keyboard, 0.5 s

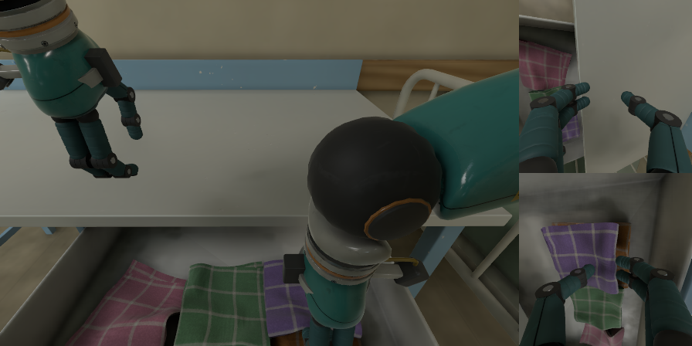R 71 316 148, 2 99 13, 0 13 -99, 29, tips 0 -24 145, 12 22 146, -12 23 146. L -179 151 282, 1 92 39, 0 -39 92, 45, tips 0 31 145, 12 -30 147, -12 -30 147. Base. Head 0 34. Camera 1058, 0 56 83, 100 0 0

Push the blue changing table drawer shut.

R> r28 s9 k2
